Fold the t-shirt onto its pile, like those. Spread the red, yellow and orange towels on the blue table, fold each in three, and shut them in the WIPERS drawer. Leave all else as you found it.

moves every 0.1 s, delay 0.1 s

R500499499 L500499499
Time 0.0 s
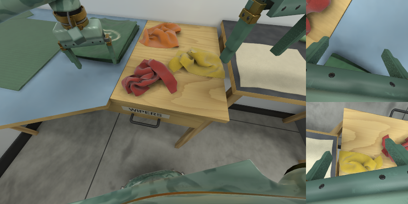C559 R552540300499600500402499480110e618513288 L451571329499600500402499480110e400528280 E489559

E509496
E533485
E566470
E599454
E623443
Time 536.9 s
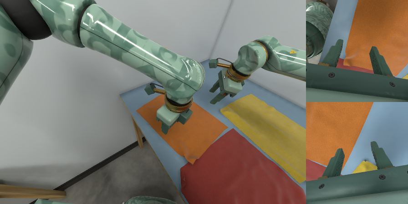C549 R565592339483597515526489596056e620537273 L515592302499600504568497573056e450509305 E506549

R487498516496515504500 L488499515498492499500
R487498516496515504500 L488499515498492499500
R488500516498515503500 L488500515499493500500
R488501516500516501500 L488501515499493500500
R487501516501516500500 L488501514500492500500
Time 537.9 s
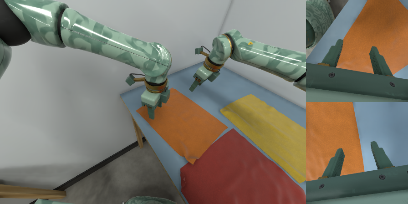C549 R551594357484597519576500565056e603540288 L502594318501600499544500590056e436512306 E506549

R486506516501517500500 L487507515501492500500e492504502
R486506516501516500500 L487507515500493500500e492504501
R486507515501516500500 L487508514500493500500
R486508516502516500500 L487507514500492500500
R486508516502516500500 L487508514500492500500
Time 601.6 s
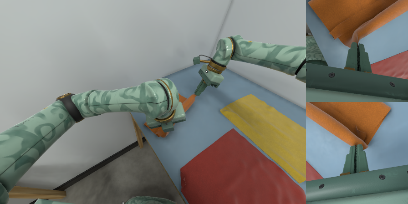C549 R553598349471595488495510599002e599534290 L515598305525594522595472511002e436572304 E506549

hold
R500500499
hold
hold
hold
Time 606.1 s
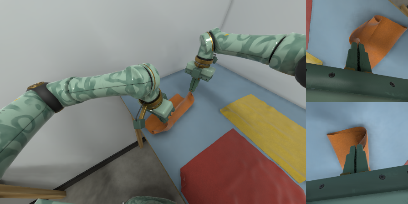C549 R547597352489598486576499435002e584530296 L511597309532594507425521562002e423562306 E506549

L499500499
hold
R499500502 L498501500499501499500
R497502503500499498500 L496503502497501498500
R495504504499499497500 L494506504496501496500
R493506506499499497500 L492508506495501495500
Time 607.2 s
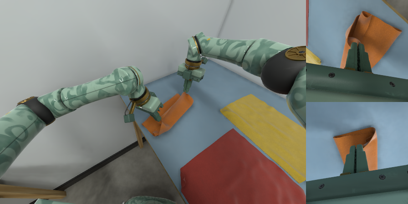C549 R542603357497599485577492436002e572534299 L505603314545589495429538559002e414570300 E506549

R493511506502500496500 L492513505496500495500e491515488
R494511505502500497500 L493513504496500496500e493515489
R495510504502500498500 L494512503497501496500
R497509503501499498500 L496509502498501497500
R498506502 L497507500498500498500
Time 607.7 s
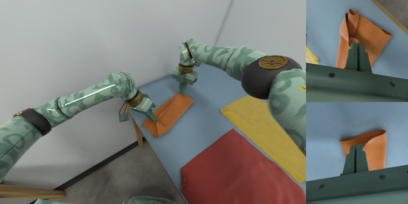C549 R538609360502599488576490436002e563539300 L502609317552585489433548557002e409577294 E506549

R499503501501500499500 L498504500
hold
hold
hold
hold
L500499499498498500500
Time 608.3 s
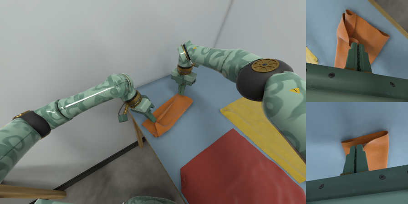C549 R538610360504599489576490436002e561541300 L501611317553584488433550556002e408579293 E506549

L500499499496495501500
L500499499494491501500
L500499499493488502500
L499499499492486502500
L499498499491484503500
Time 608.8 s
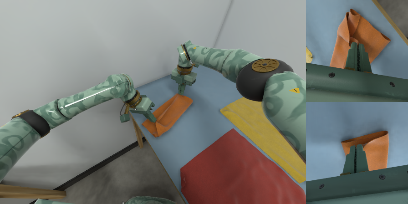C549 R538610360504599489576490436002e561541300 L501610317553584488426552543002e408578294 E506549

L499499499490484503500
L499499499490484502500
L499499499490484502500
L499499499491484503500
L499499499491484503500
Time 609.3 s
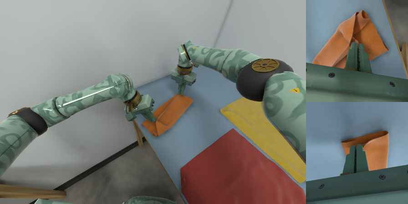C549 R538610360503599489576490436002e561541300 L501610317553584489416553509002e407576294 E506549

L499499499490484503500
L499499499490484502500
L499499499491484502500
L498499499491484502500
L498499499491484502500
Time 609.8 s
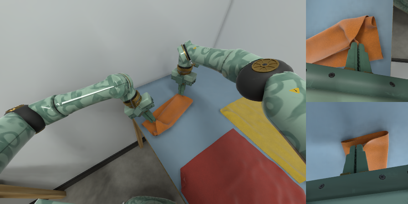C549 R538610360503599489576490436002e561541300 L500610317552585491416548474002e406574295 E506549

L498500499490484502500
L499500500490484503500
L498499500491484503500
L498499499491484502500
L498499499490483502500
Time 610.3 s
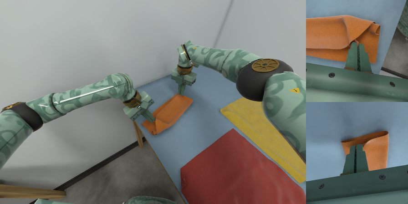C549 R538610360503599489576490436002e561541300 L500610317550586492427537442002e405571296 E506549

L498500499490484503500
L498500499492485502500e499500499
L498499500493487502500
L498499500494490502500
L499499500496493501500
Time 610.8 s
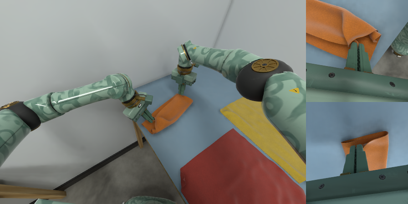C549 R538610360504599489576490436002e561541300 L499610317550586492447523419002e405571296 E506549

L499499500498496500500
hold
L500500499
hold
hold
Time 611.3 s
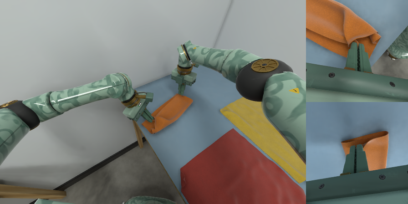C549 R538610360504599489576490436002e561541300 L498610317549587492452519414002e404570296 E506549

hold
L499499498
L497500497
L496500497
L497500497
L497500497
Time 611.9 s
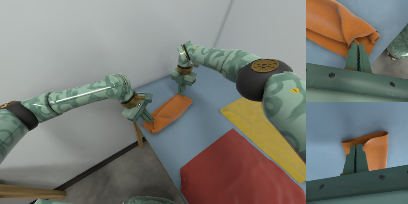C549 R538610360503599489576490436002e561541300 L497610317550587492452520414002e403570295 E506549

L497500497
L497500496
L497500496
L497500497
hold
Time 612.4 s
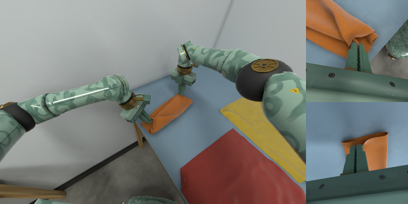C549 R537610360503599488576490436002e561541300 L496611315550586493453520414002e402570294 E506549

hold
hold
hold
R502498503501500499524 L498499497499500501524
R503497505 L495499496
R502495506 L492496498500500500500
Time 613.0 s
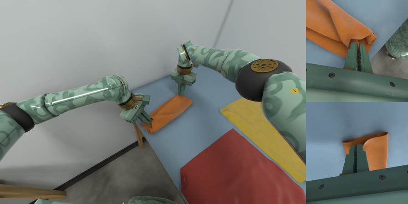C549 R538610360503599489576490436016e561541300 L495611315549587492453519414020e401570294 E506549

R500493506500499500500 L490493500501501500500
R500491505501496501500 L492491500502504502500
R502489503502492502500 L496490499504508504500
R505488502503489503500 L500489499506512505500
R504489501503487504500 L500489499507513506500
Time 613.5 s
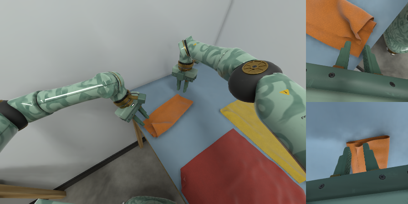C549 R539606363503599490580492441026e558541300 L492607315546588492447521418026e399567294 E506549

R504488501503487504500 L500489499507514507500
R504488500503487504500 L500488499507514507500
R505488499503486504500 L500487499507514507500
R505488498503486505500 L500487498507513507500
R505486497503486505500 L501486498507513507500
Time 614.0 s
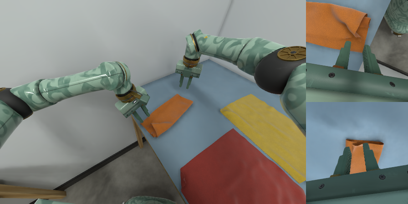C549 R541600364497600496593501462026e569534299 L491601314534594494426523437026e404560300 E506549

R506487496503487504500 L501485498507514506500
R506487495503488504500 L501486497507513506500
R506489494503489504500 L501488498506511506500
R505490495502491503500 L501490498504509504500
R504493496501494502500 L501492498503506503500e506496503
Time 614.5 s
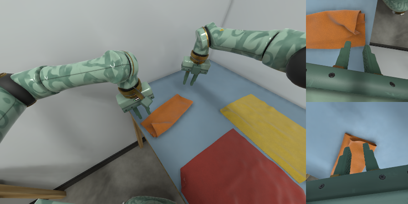C549 R544594362490599501598510486026e581529297 L492594314522598500411520459026e410552304 E506549

L500496499502503502500
R500498499500499500500
R500499499
L500499499
R500500499500500500525 L500499499500500500524
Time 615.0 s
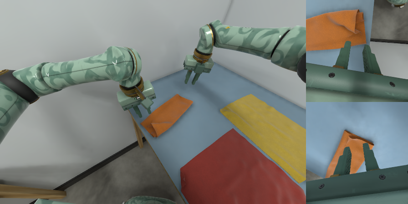C549 R545592361488599502599512492026e583528296 L492592313519598501408518466026e411551305 E506549

R500499498501498500500 L499499501500503500500
R500499497501495500500 L498499503501507500500
R501498495501492500500 L496498504502510500500
R502497493501490500500 L495497505502513500500
R502496491501488500500 L494497507502516500500
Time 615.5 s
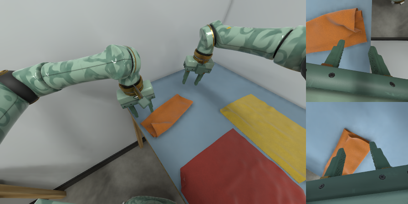C549 R545592360488599502599512499051e585527295 L491592315519598501405518474050e411551305 E506549

R501497490501486499500 L494497508503518501500
R501497490501486499500 L494497509503518501500
R501497491501486500500 L494497508503518501500
R502497491501486500500 L493497508503518500500
R501497490501486500500 L494497508503518500500e499506499
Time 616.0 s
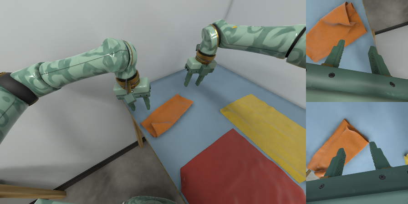C549 R546590355489599502597511524051e590525293 L488590319518598499402518507050e410552304 E506549

R501497490501486500500 L493497508503518501500e501506500
R502497491501486500500 L494496508503518501500
R501496491501485500500 L494496508503518501500
R501496490501486499500 L494497508503518501500
R501497490501486499500 L494497508503518501500
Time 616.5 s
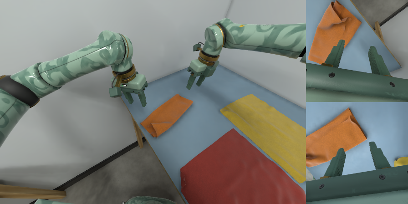C549 R547588350488599502587509549051e594523290 L484588324517599498410516541050e409554304 E506549

R501497491501486500500 L494497508502518500500
R502497491501486500500 L494497508502518500500
R502496490501486500500 L493497509503518501500
R501496490501486500500 L493497508503518501500e503505500
R501497491501486500500 L494497508503518501500
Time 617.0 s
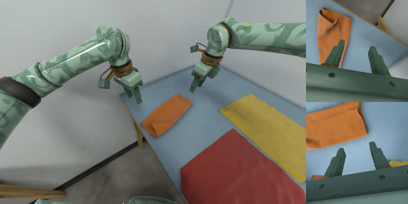C549 R548587345489599501570507571051e598521288 L481587329515599497430513570050e410555304 E506549

R501497491501486499500 L494497508503518501500
R501497490501486499500 L494497508503518500500
R502497490501486500500 L494497508503518500500
R502497491501486500500 L494497508503518501500
R501496491501486500500 L494496508503518501500
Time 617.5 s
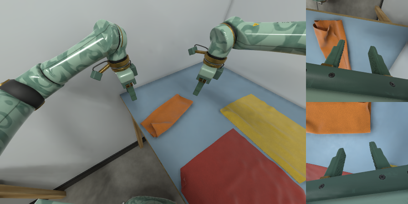C549 R549586341489599501549504587051e601519286 L478586333513599497458508590050e411557304 E506549

R501496490501486500500 L493496508503518501500
R501497490501486500500 L493497508503518500500e504505500
R501497491501486500500 L494497508503518500500e502503500
R502497492501487500500 L495498507503516501500e500497500
R502497492501488500500 L495498507503514501500e499496500
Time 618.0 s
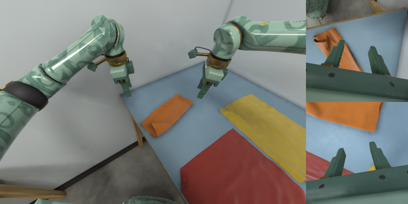C549 R549584336489599501524502597051e604518283 L474584338512599498491503600050e412558304 E506549

R501498493501491500500 L496498505502511500500e499498500
R500499495500494499500 L497498503501508500500e499498500
R500499498500497499500 L498498502501504500500
R500499499500499500500
hold
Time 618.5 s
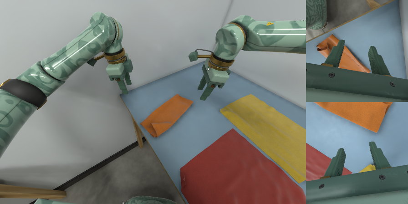C549 R550584334490600501510500600051e605517282 L473583341511599499510500600050e412557304 E506549

hold
hold
B499501495
B498502486
B497503475
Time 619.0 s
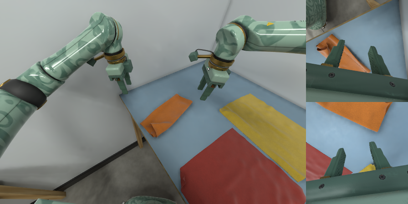C549 R550584333490599501510500600051e605517282 L472584341511599499509500600050e411557304 E506549

B496505465
B495506456
B494507448
B493508440
B492509433
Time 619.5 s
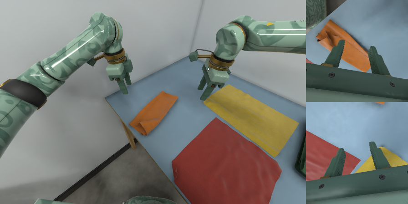C549 R550584334490599501510500600051e604517285 L473584341511599499509500600050e410557302 E506549

B492510428
B492511424
B491511421
B491511420
B491511420
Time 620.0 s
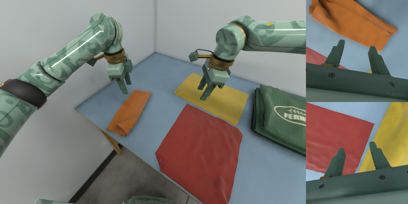C549 R550584333490599501510500600051e604517285 L473584341511599499509500600050e409557302 E506549

B491511421
B491511424
B492510428
B492509433
B493508440
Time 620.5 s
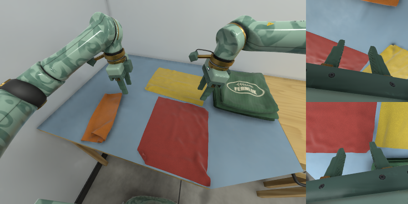C549 R550584334490599501510500600051e604517285 L473583341511599499509500600050e410557302 E506549

B494507448
B495506456
B496505466
B497503476
B498502486
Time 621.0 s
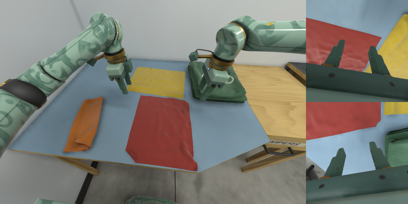C549 R550584334490599501510500600051e605517283 L472583341511599499509500600050e411557304 E506549

hold
hold
hold
hold
hold
E492500
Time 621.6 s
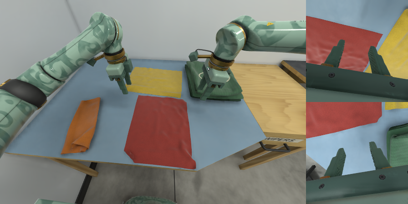C549 R550584334490599501510500600051e606517282 L472583341511599499509500600050e412557304 E506549

E481500
E474500
hold
hold
hold
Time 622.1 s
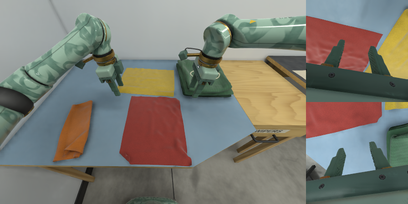C549 R541584337490599500501500600051e601517290 L463583338511599500501500600050e406557296 E501549

hold
hold
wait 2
R498504498 L501504498500500501500
R495509496500500499500 L503509497
R493515494500500497500 L505515496500500502500
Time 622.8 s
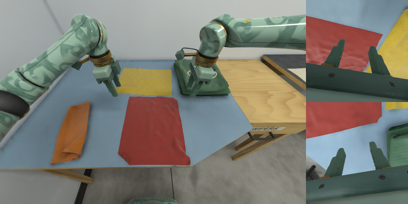C549 R539584338490599500500500600051e600517292 L462584338510599500500500600050e405557295 E500549

R491519493500500496500 L507520496500501503500
R490523493500501496500 L508523495500501504500
R489526493500501497500 L509526494500500505500
R489526494501500497500 L509527495500500505500e511518499
R490526495501500496500 L509528496500501504500
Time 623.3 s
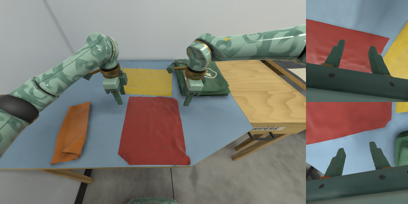C549 R534596334496600499501501600051e595521296 L466595335504600500500500600050e409563295 E500549

R490527496 L509528497
R490528497500500499500 L510527497501500501500
R492526498 L508525498
R496522499 L505523498
R498517499 L501518499500500500500e506516493
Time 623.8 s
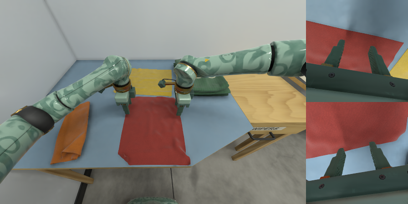C549 R529610332500600500501500600051e588529300 L471610334500600500501500600050e414574293 E500549

R500513499 L500513499
R500507499 L500507499
R500502499
hold
hold
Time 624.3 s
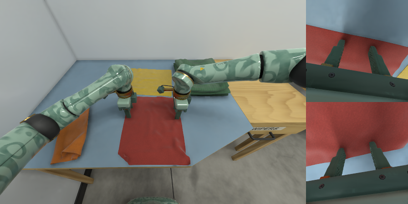C549 R529617332500600500501500600051e587533301 L471617334500600500501500600050e416579291 E500549

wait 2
R500500500 L500500500
R500502499 L500502500
R500503499 L500503499
R500502500 L500503499
R500502500 L500503499
L500504499
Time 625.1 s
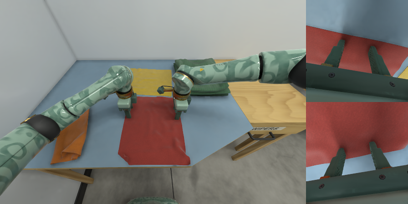C549 R529618333500600500501500600051e587533301 L471618334500600500501500600050e416580291 E500549

R500503499
L500503499
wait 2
R500502500500500500490 L500503499500500500490
R500502500500500500490 L500503499500500500490
R500502500500500500490 L500503499499500500490
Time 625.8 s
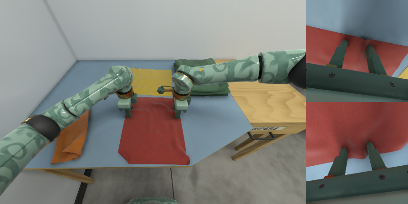C549 R529618333500600500501500600041e587533302 L471618334500600501501499600040e416580291 E500549

R500502500500500500490 L500503500499500500490
R500502500500500500490 L500503500500500500490
R500503500500500500490 L500502499500500500490
R500502500500500500490 L500502499500500500490
R501502499500500500490 L500503500500500500490
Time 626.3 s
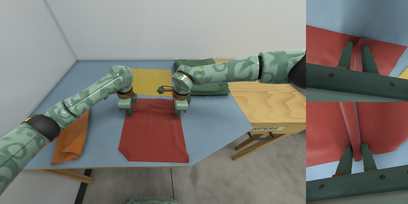C549 R528618333500600500501500600016e587533302 L471618334500600500501500600011e416579291 E500549

R501502499500500500494 L500503500499500500495
R500503500500500500494 L500503500499500500495
R500503500500500500494
R500502500500500500494
R501502500500500500495
R501503500
hold
hold
R500502500
hold
R501503500
hold
L500503499
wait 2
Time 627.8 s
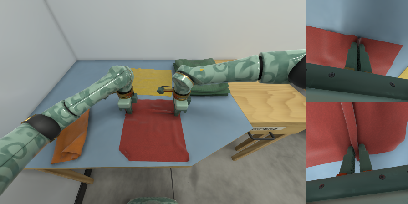C549 R528618333500600500501500600010e587533301 L471618334500600500501500600003e416579291 E500549

hold
R500502500
hold
R501503500
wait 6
R500502500
hold
R501503500
hold
hold
hold
hold
hold
L500504499
hold
L500503499
hold
hold
hold
hold
R500502500
hold
R501503500
hold
hold
hold
hold
L500504499
hold
L500503499
hold
hold
hold
R500502500
hold
R501503500
hold
hold
hold
hold
R500498499501500499500 L500499499501500500500
R500493498502500499500 L500494498502500499500
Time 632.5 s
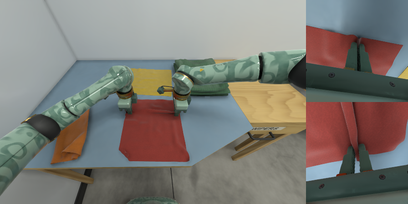C549 R529618333500600500501500600010e587533301 L471618334500600500501500600003e416579291 E500549

R500486497504500500500 L500486496504500499500
R500480495505500500500 L500479494505500500500
R500477492504500500500 L501476492504499500500
R500476490502500500500 L500476490502499500500
R500476487502500500500 L501476487501500500500
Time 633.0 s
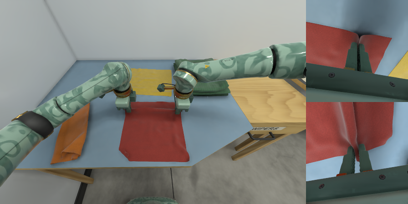C549 R529610330500600507501493600010e590527300 L471610332500600507501493600003e412575292 E500549

R500477484 L501476486502500500500
R500478483501500500500 L500477484
R500480482 L500479482e492485503
R500481481498500500500 L500481481497501500500
R500483480495500500500 L500483480495500500500
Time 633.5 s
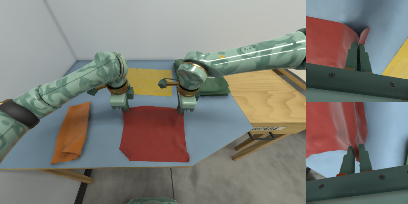C549 R529597322500599510501490599010e594519296 L471598324500599510500490599003e408565294 E500549

R500485480494500500500 L500485480494500500500
R500488481494500500500 L501487481494500500500
R500491485495500500500 L501490485495500500500
R500493489 L500493489
R500496494 L500497493498500500500
